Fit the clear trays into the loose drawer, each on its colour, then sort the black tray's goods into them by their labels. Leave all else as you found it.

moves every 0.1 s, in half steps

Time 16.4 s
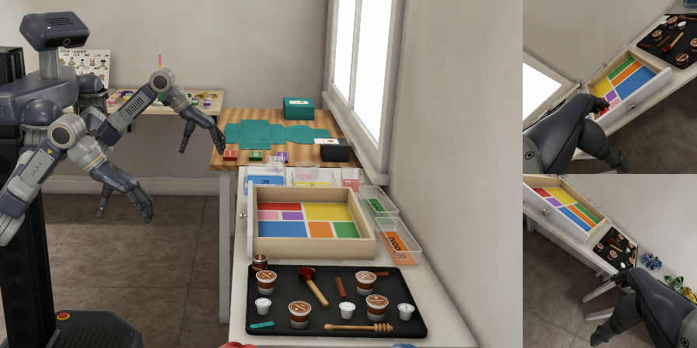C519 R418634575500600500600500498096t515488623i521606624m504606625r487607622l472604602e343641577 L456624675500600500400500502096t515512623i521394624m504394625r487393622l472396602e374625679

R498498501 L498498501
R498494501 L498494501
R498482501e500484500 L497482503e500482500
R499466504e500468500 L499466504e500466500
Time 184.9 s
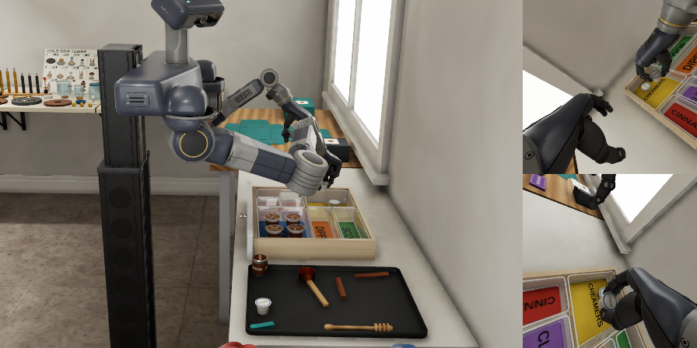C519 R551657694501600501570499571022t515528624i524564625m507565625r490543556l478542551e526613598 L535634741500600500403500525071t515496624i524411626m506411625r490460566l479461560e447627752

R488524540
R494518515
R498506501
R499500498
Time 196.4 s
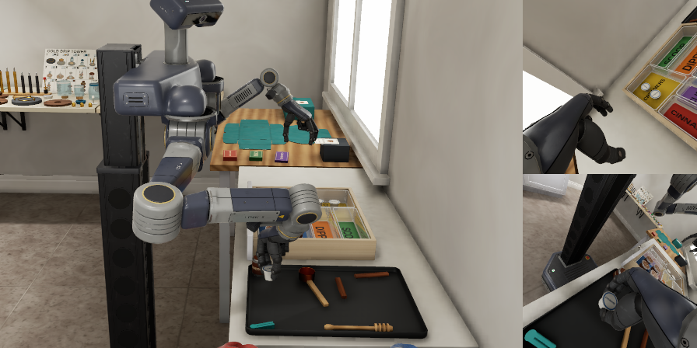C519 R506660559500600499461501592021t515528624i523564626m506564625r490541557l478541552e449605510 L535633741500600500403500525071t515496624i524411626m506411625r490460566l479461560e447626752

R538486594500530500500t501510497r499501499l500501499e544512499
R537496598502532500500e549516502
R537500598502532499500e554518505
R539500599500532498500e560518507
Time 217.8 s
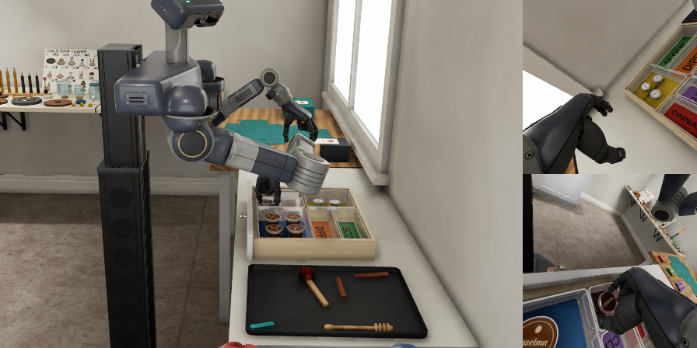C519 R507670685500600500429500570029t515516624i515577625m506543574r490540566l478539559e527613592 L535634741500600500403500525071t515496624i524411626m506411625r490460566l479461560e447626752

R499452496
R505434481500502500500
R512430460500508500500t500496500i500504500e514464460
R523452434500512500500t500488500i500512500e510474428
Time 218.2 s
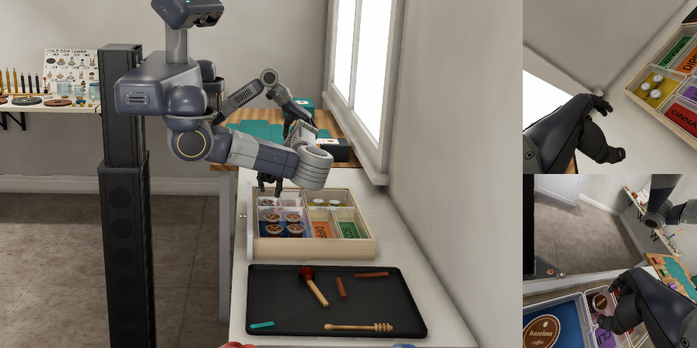C519 R508659683500600500430500571029t515516624i515578625m506543574r490540566l478539559e529607587 L535634741500600500403500525071t515496624i524411626m506411625r490460566l479461560e447627752

R533482411500516502500t500480500i500520500e500494403
R535498402500520502500t500477499i500519499e490504394
R535500402498520500500i500514498e481508396
R535500402498518500500e473508402
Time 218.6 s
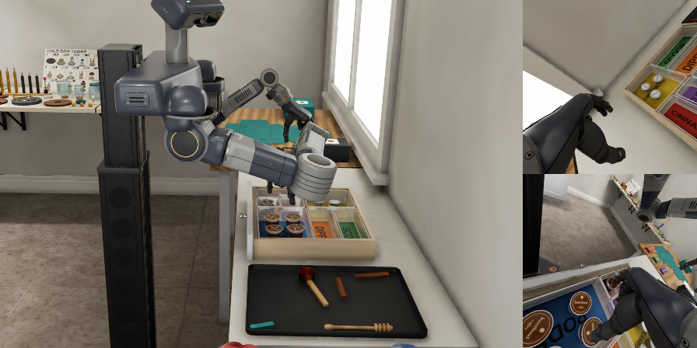C519 R516655663500600500440500580064t515492624i515600625m506543574r490540566l478539559e527607565 L535634741500600500403500525071t515496624i524411626m506411625r490460566l479461560e447627752

R535500402500518500500e466502405
R535500402500518500500e460500407
R535498402498518500500e455502416
R535498404498520501500e450502421
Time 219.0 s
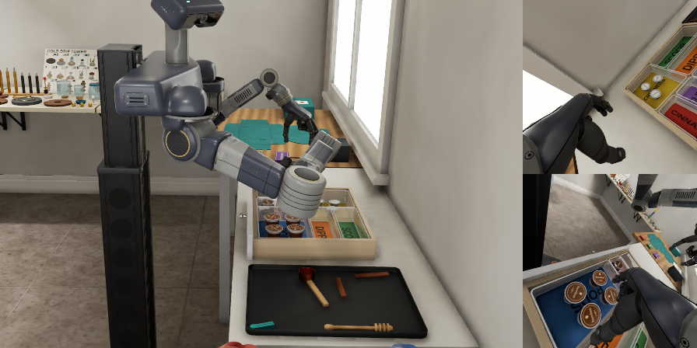C519 R524655642500600500452500588070t515489623i515604624m506543574r490540566l478539559e518608544 L535634741500600500403500525071t515496624i524411626m506411625r490460566l479461560e447627752

R535500404500520502500e446502429
R535500402500518500500e442502434
R537500402500518500500e442500442
R537498402498518500500e446498451
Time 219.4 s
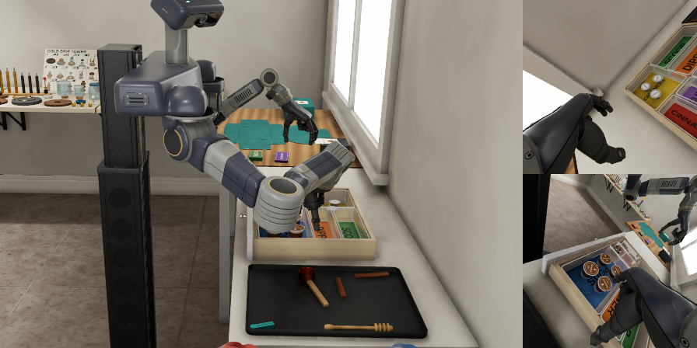C519 R533655618500600501467499595070t515489623i515604624m506543574r490540566l478539559e505608528 L535633741500600500403500525071t515496624i524411626m506411625r490460566l479461560e447627752

R537500402498518500500e449498458
R535500404500520500500e448498462
R535498404500520500500e454496470
R535498402498518500500e459496475
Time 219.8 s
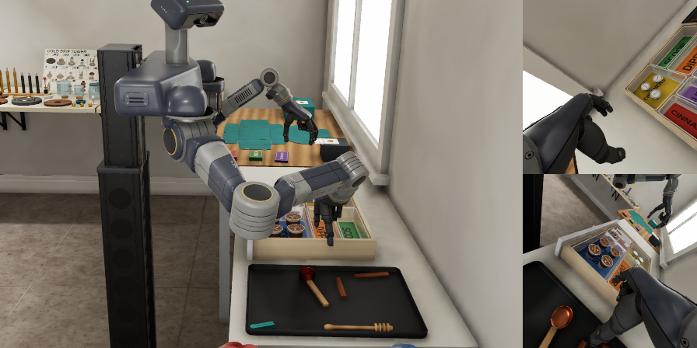C519 R542655596500600501482499598070t515489623i515604624m506543574r490540566l478539559e493608520 L535633741500600500403500525071t515496624i524411626m506411625r490460566l479461560e447627752

R537504404498518500500e466498481
R533520411500518500500e470504486
R527536424500516500500
R516546453498510500500
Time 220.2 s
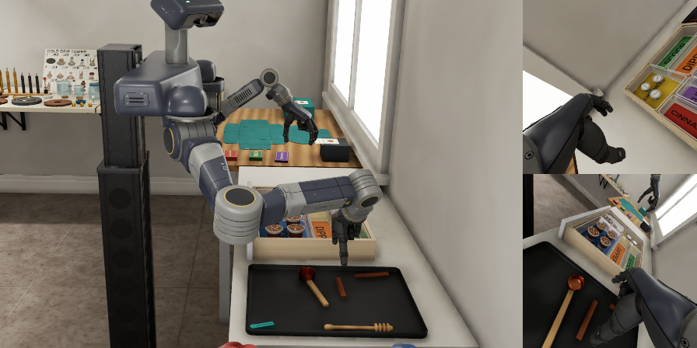C519 R549659576500600501495499600070t515489623i515604624m506543574r490540566l478539559e486609516 L535633741500600500403500525071t515496624i524411626m506411625r490460566l479461560e447627752

R507546479
R501530494
hold
hold
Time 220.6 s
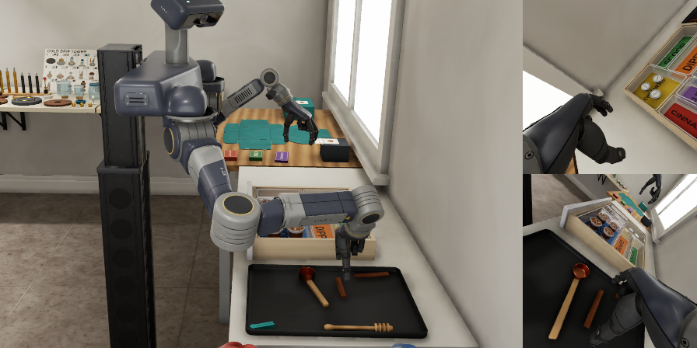C519 R551666574500600500497500600070t515489623i515604624m506543574r490540566l478539559e485613517 L535633741500600500403500525071t515496624i524411626m506411625r490460566l479461560e447627752

hold
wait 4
R500500502
hold
hold
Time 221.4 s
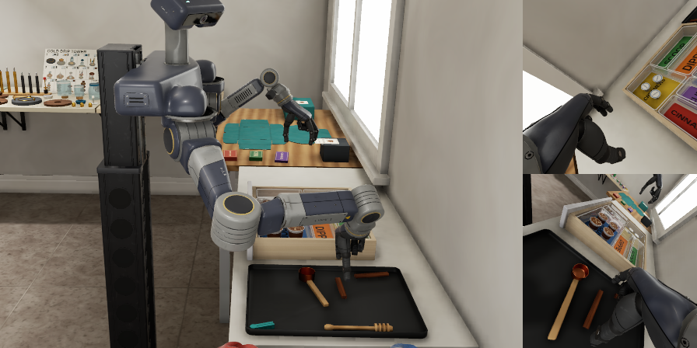C519 R551666574500600500497500600070t515489623i515604624m506543574r490540566l478539559e485613517 L535633741500600500403500525071t515496624i524411626m506411625r490460566l479461560e447627752

hold
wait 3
R496516499
R496534501
R498546500502498500500e499516506
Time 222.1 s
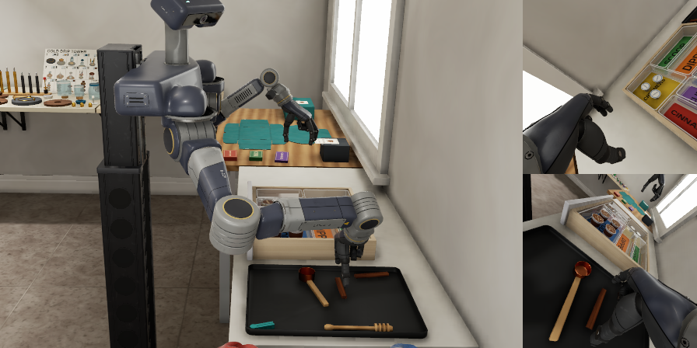C519 R550671574500600500497500600070t515489623i515604624m506543574r490540566l478539559e485615518 L535633741500600500403500525071t515496624i524411626m506411625r490460566l479461560e447627752

R498548500
R498542500
R498532501
R498516500
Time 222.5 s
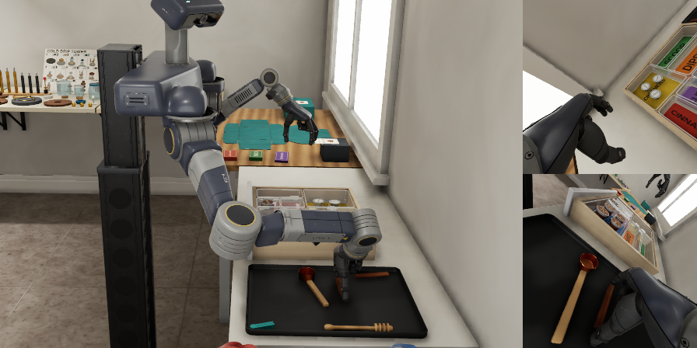C519 R550680574499600501496499600070t515489623i515604624m506543574r490540566l478539559e485618520 L535633741500600500403500525071t515496624i524411626m506411625r490460566l479461560e447627752

hold
hold
Rt500508501i500492501
Ri500490501
Rt500507501i500492501
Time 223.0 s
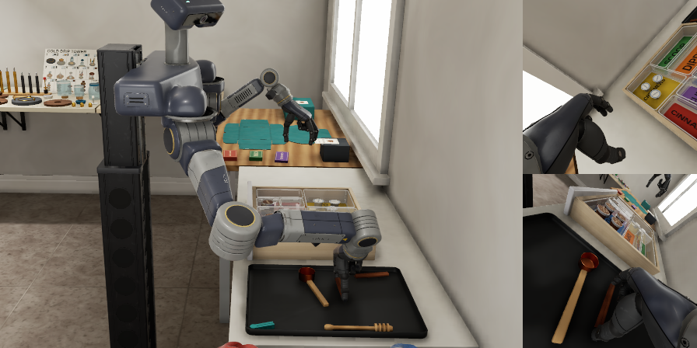C519 R550680574500600500496499600061t515494624i515597625m506543574r490540566l478539559e485619520 L535633741500600500403500525071t515496624i524411626m506411625r490460566l479461560e447627752

Rt500502501i500498501
Rt500508502i500493502m500500499r500500499l501500499
Rt500514502i500486502m500500497r500500497l501501497
Rt500517501i501484501
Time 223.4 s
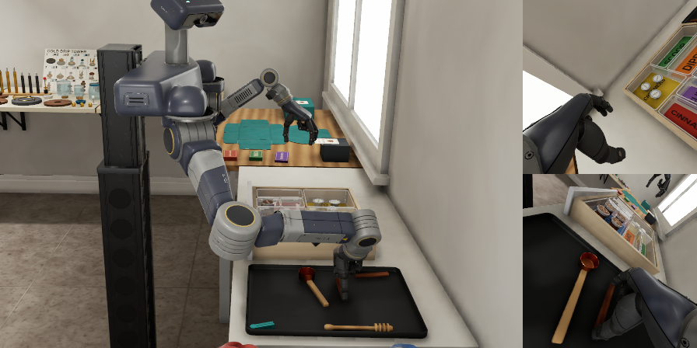C519 R550680574500600500496500600059t515496625i515596626m506543572r490540564l479539557e485619520 L535633741500600500403500525071t515496624i524411626m506411625r490460566l479461560e447627752

Ri501484501m500500497r500500497l501501497
Rt500516502m500500497r500500497
Rm500500497l500500498
Rm500500497r500500497l500500498
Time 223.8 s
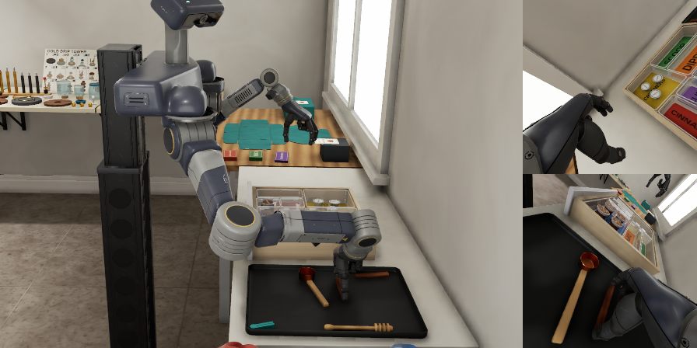C519 R550680574500600500496500600059t515496625i515595626m506543568r490540561l479540554e485619520 L535633741500600500403500525071t515496624i524411626m506411625r490460566l479461560e447627752

R498496500
R498476501t501516502m500500497r500501497l500501498
R497452505500502500500
R493432519500508500500e500466485
